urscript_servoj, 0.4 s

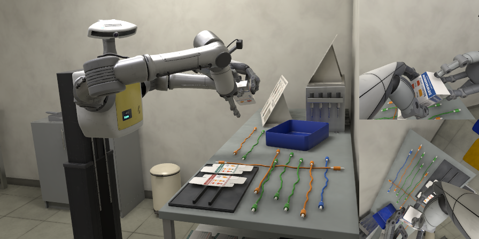R joints 88 70 -72 93 -53 63 -54, 623 -103 382, 8 97 -25, 14 -25 -96, 63, tips 15 28 134, 25 64 135, 5 150 123, -11 65 131. L joints 75 35 -48 124 43 -96 104, 619 -40 355, 18 -46 -87, -98 -14 -13, 63, tips 12 -11 134, 26 -89 135, 8 -90 135, -11 -46 60. Torso joints 732. Base. Camera 945 -1412 563, -38 90 -21, 92 37 -7
servoj([1.5285, 1.2279, -1.2567, 1.6171, -0.9320, 1.1012, -0.9407]) # right
rq_move(101) # right
set_thumb([0.015, 0.028, 0.134]) # right
set_index([0.025, 0.064, 0.135]) # right
set_middle([0.005, 0.150, 0.123]) # right
set_ring([-0.011, 0.065, 0.131]) # right
servoj([1.3036, 0.6177, -0.8401, 2.1674, 0.7455, -1.6705, 1.8181]) # left
rq_move(101) # left
set_thumb([0.012, -0.011, 0.134]) # left
set_index([0.026, -0.089, 0.135]) # left
set_middle([0.008, -0.090, 0.135]) # left
set_ring([-0.011, -0.046, 0.060]) # left
set_torso([0.732])
set_base([0.000, 0.000, 0.0000])

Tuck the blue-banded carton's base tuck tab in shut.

servoj([1.5773, 1.2036, -1.2885, 1.6108, -0.9900, 1.1333, -0.8933]) # right
rq_move(138) # left
set_thumb([0.009, -0.029, 0.132]) # left
set_index([0.026, -0.082, 0.135]) # left
set_middle([0.007, -0.080, 0.133]) # left
set_ring([-0.011, -0.045, 0.061]) # left
set_base([0.000, 0.000, -0.0004])
